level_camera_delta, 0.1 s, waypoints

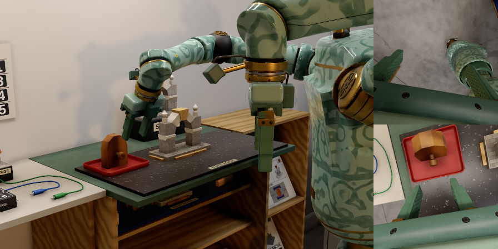R -142 343 1349, -30 91 30, 70 0 72, 50. L 124 239 808, 0 100 0, 8 0 100, 110. Base. Camera 468, 0 23 97, 100 0 0

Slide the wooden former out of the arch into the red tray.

done
